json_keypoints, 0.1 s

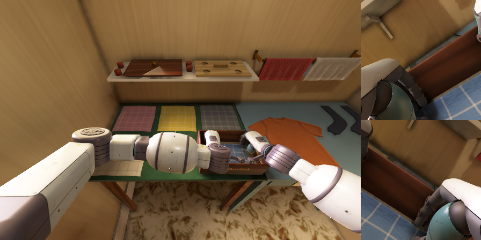R 608 -349 44, 28 0 -96, 96 0 28, 20, tips 21 38 153, 30 78 155, 6 78 154. L 613 -159 45, 28 1 -96, -96 0 -28, 20, tips 22 -37 153, 30 -78 155, 6 -78 154. Base. Head 0 46. Camera 187 0 682, 70 0 -72, 0 -100 0
{"right": {"points": [574.4, -349.0, 159.5, 588.8, -349.2, 38.7, 627.2, -349.2, 49.9], "thumb": [21.4, 37.6, 153.2], "index": [29.6, 78.1, 154.7], "middle": [5.9, 77.9, 154.1]}, "left": {"points": [579.2, -159.6, 160.5, 594.1, -158.7, 39.7, 632.6, -158.7, 51.1], "thumb": [21.5, -37.4, 152.7], "index": [29.8, -78.1, 154.6], "middle": [6.0, -77.6, 154.1]}, "base": [0.0, 0.0, 0.000], "head": [-0.002, 0.798]}

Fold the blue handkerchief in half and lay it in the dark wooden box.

{"right": {"points": [574.5, -349.0, 159.8, 590.1, -349.2, 39.1, 628.5, -349.2, 50.8], "thumb": [21.4, 37.7, 153.1], "index": [29.7, 78.7, 154.9], "middle": [5.9, 79.5, 155.1]}, "left": {"points": [579.5, -159.5, 160.2, 595.1, -158.7, 39.6, 633.6, -158.6, 51.3], "thumb": [21.5, -37.5, 152.7], "index": [29.8, -77.9, 154.5], "middle": [6.0, -78.1, 154.2]}, "base": [0.1, 0.0, 0.000]}
